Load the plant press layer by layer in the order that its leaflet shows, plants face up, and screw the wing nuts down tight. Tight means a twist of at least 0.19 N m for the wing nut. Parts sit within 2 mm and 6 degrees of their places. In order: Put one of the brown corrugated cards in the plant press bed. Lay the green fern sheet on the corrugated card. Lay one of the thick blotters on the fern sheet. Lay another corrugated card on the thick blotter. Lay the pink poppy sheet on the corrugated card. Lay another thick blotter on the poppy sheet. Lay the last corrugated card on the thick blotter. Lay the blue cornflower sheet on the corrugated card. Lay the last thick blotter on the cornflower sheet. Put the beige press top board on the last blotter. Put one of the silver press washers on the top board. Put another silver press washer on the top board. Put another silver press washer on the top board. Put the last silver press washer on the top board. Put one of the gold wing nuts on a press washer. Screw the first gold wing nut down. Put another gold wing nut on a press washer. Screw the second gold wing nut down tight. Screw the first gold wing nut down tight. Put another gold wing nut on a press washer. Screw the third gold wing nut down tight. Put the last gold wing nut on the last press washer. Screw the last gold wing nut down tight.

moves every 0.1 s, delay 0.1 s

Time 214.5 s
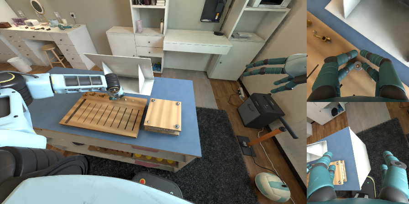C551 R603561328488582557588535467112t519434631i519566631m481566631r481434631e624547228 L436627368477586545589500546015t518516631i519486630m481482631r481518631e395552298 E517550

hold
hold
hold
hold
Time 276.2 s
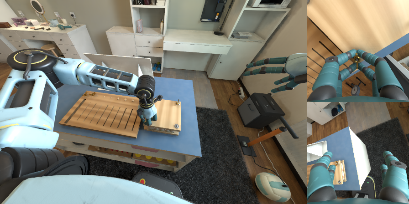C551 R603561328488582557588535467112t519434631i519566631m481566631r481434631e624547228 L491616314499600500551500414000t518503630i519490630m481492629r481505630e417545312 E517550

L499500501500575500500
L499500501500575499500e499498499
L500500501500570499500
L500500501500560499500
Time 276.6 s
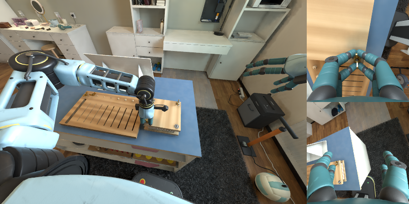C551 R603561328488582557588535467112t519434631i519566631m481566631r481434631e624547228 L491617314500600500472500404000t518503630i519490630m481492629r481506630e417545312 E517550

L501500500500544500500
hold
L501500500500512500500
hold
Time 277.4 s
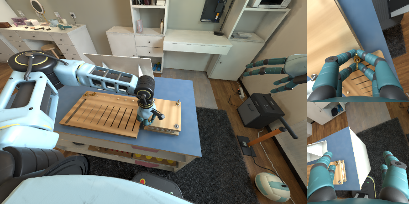C551 R603561328488582557588535467112t519434631i519566631m481566631r481434631e624547228 L491617314499600500435499424000t518503630i519490630m481492629r481506630e417546312 E517550

L502500500500523499500
L502500500501515500500
hold
hold
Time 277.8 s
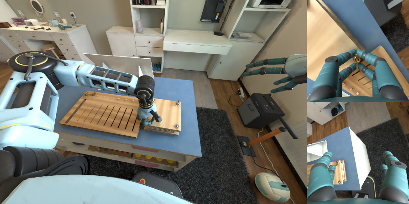C551 R603561328488582557588535467112t519434631i519566631m481566631r481434631e624547228 L491617314499600500421500438000t518504630i519491630m481492629r481505630e417546312 E517550

L502500500500501499500
hold
Lt500473481
hold
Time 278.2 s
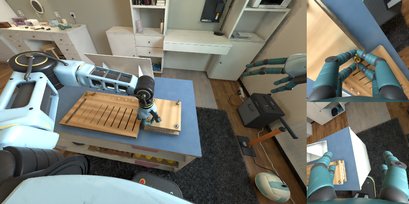C551 R603561328488582557588535467112t519434631i519566631m481566631r481434631e624547228 L491617314500600500421500439000t518504630i519491630m481492629r481505630e417546312 E517550

L502500500500508500500
L502500500500522500500
L502500500500527500500e501496500
L502500500500522499500
hold
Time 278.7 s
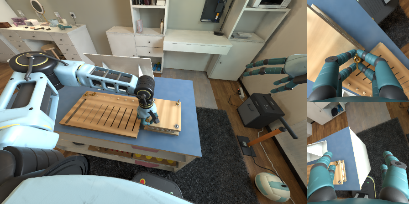C551 R603561328488582557588535467112t519434631i519566631m481566631r481434631e624547228 L491617314500600500409500458000t518504630i519491630m481492629r481505630e417546312 E517550

hold
hold
hold
L502500500500506500500
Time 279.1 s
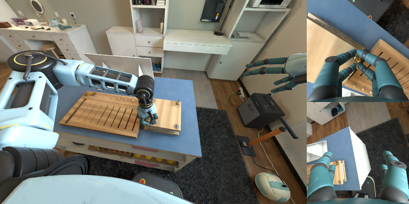C551 R603561328488582557588535467112t519434631i519566631m481566631r481434631e624547228 L491616314500600500408500461000t518504630i519491630m481492629r481505630e417545312 E517550

L502500500500512500500t500479487i500533477m500529481r500467475
L502500500500512500500t500492496i500513494m500511495r500487493
Lt500501500i500499500m500499500r500501500
L502500499t500503500i500497500m500497500r500503500
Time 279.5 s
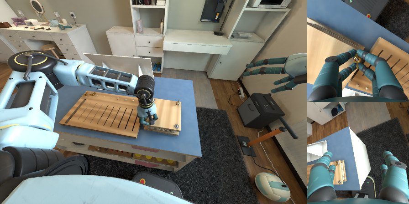C551 R603561328488582557588535467112t519434631i519566631m481566631r481434631e624547228 L491616314500600500404499472001t518506631i519489630m481491629r481509631e417545312 E517550

Lt500504500i500495500m500495500r500504500
Lt500509500i500492500m500491501r500506500
Lt500510500i500496501m500494502r500507500
Lt500507500m500497501
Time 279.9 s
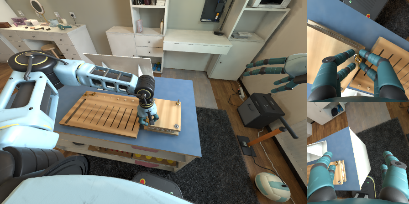C551 R603561328488582557588535467112t519434631i519566631m481566631r481434631e624547228 L491616314500600500404500472017t518516631i519483631m481484630r481515631e417545312 E517550

L499500499500499499500t500502500i500501500m500500501r500502500
L499496499500495499500i500501500
L499491500500490500500
L499488500500480500500
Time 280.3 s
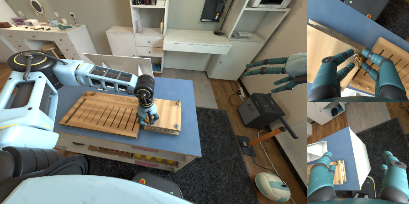C551 R603561328488582557588535467112t519434631i519566631m481566631r481434631e624547228 L491614314500600500406500466017t518516631i519484631m481485631r481517631e416545311 E517550

L499488499500469500500m500499500
L500492499500453500500e501492499
L500496499500438500500e501492499
L500499500500428500500e502491499
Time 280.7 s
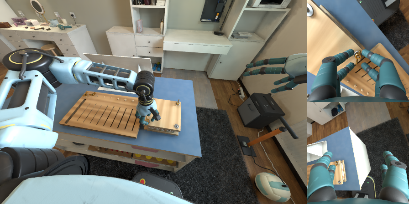C551 R603561328488582557588535467112t519434631i519566631m481566631r481434631e624547228 L492612314500600500436500423016t518516631i519484631m481484631r481516631e416543311 E517550

L499500499500423500500
L499500499500422500500
L499500499500422500500
L499501499500422500500
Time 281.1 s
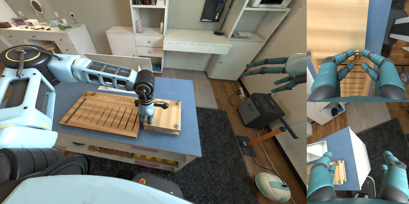C551 R603561328488582557588535467112t519434631i519566631m481566631r481434631e624547228 L491611314500600500506500400016t518516631i519484631m481484631r481516631e416542311 E517550

L499501499500422500500e503495500
L499501499500422500500
L499501499500421500500
L499501499500421500500e502494499
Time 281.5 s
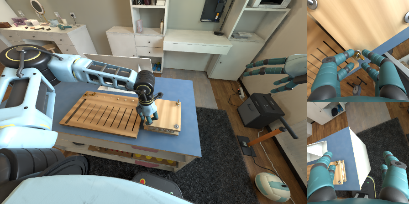C551 R603562328488582557588535467112t519434631i519566631m481566631r481434631e624547228 L491612314500600500586500450016t518516631i519484631m481484631r481516631e417542311 E517550

L499502499500424500500
L499504499500436500500
L500507500500451500500
L499511500500469501500
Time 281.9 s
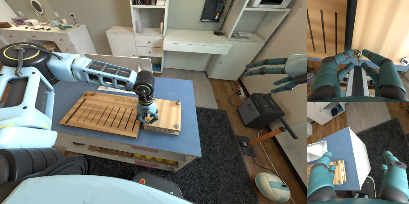C551 R603561328488582557588535467112t519434631i519566631m481566631r481434631e624547228 L491612314500600500599500512016t518516631i519484631m481484631r481516631e417541311 E517550

L499513499500482501500
L499512499500491500500t500494498i500511496m500511496r500489496
L500509499t500496500i500504500m500504500r500496500
Lt500497501i500503501m500503501r500497501
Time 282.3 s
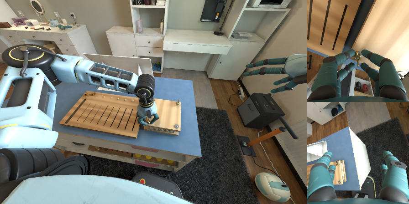C551 R603561328488582557588535467112t519434631i519566631m481566631r481434631e624547228 L491616314500600499596500528008t518512630i519488630m481489630r481511630e418542311 E517550

Lt500498501i500496501m500501502r500499502
Lt500497501m500503501r500497501
Lt500495500i500498500m500504500r500496500
Lt500495500m500505500r500495500
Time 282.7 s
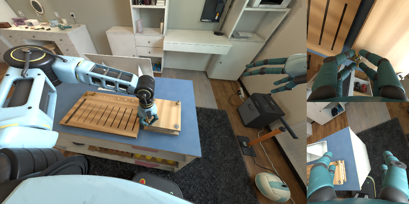C551 R603561328488582557588535467112t519434631i519566631m481566631r481434631e624547228 L492617314500600499596500528008t518509631i519486631m481490631r481509631e418542312 E517550

Lt500495500m500501500r500495500
Lt500492496i500514494m500514493r500486493
L499501499500501500500t500482488i500530483m500530480r500470480
L498501499500508500500t500474480i500540469m500541464r500460464
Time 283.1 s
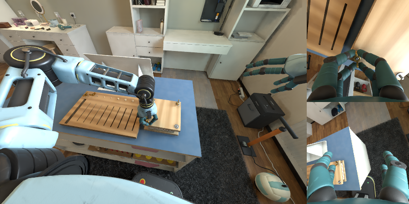C551 R603561328488582557588535467112t519434631i519566631m481566631r481434631e624547228 L492617314500600499596500528000t518504630i519489630m481492631r481507631e418542312 E517550

L498500499501515500500m500541464r500460464
L499500500501514500500m500540465
Lt500476483
L499500500500504500500
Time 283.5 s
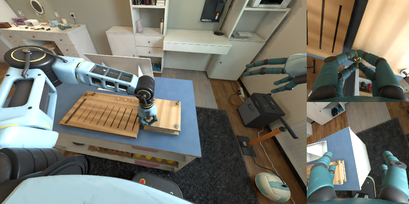C551 R603561328488582557588535467112t519434631i519566631m481566631r481434631e624547228 L492617314500600500599500515000t519503629i519490629m481493630r481506631e418543312 E517550

hold
hold
hold
L499500500501513500500e500495499
L499500500501524500500
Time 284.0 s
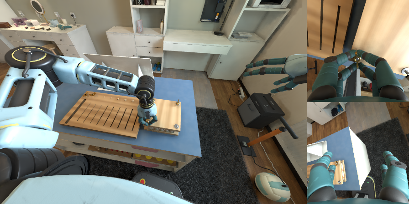C551 R603561328488582557588535467112t519434631i519566631m481566631r481434631e624547228 L492617314500600499599500513000t519503629i519490629m481493630r481506631e418542312 E517550

L499499500501525500500
L499500500500516500500
hold
hold
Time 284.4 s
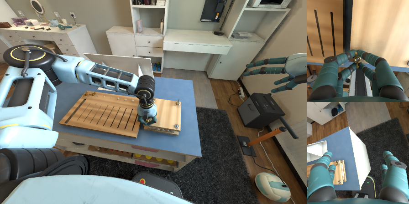C551 R603561328488582557588535467112t519434631i519566631m481566631r481434631e624547228 L491616314500600500600500491000t519503629i519490629m481493630r481506631e418542312 E517550

hold
hold
L499499500500513500500
L499499500500524500500t500477484r500460464
L499500500501525500500
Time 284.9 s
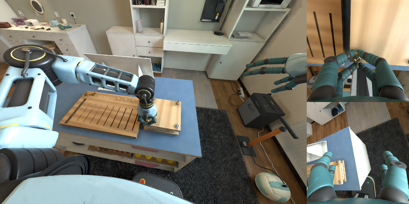C551 R603561328488582557588535467112t519434631i519566631m481566631r481434631e624547228 L491616314499600499598500480000t519503629i519490629m481493630r481506631e418542312 E517550

hold
hold
hold
hold
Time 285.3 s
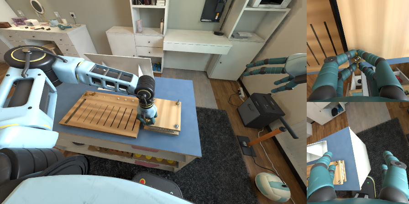C551 R603561328488582557588535467112t519434631i519566631m481566631r481434631e624547228 L491617314499600500594501467000t519503629i519490629m481493630r481506631e418542312 E517550

L500499500500513499500
L500499500500524499500
L500499500500524500500
L501499500500516500500e501495500
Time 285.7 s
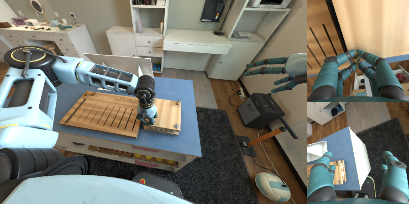C551 R603561328488582557588535467112t519434631i519566631m481566631r481434631e624547228 L491616314500600500587500450000t519503629i519490629m481493630r481506631e418543312 E517550

hold
hold
hold
hold
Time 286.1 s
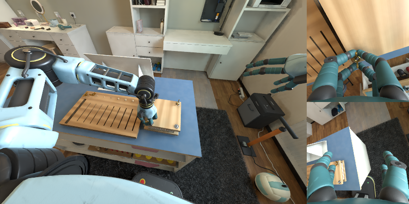C551 R603561328488582557588535467112t519434631i519566631m481566631r481434631e624547228 L491617314499600499584500445000t519503629i519490629m481493630r481506631e418542312 E517550

L501499500501513500500
L501499500501524499500
L501499499500524499500
L501499500500516499500t499478485r500460463
